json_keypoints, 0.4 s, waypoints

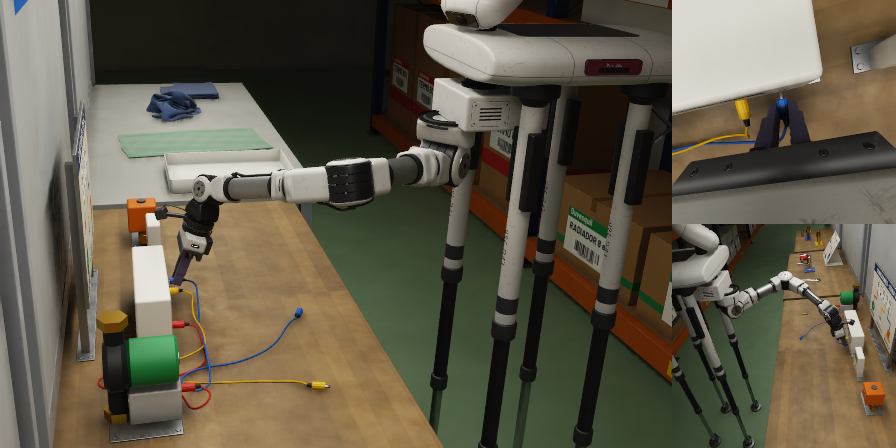R 853 -34 55, 36 0 -93, 0 -100 0, 14. Base. Camera 947 1643 848, -25 -90 -37, -97 25 4
{"arm": {"points": [810.4, -34.0, 167.4, 853.2, -17.4, 55.3, 853.2, -51.1, 55.4]}, "base": [0.0, 0.0, 0.000]}

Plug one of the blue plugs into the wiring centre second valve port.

{"arm": {"points": [824.2, -34.5, 167.9, 867.1, -24.7, 55.8, 867.1, -44.9, 55.9]}}
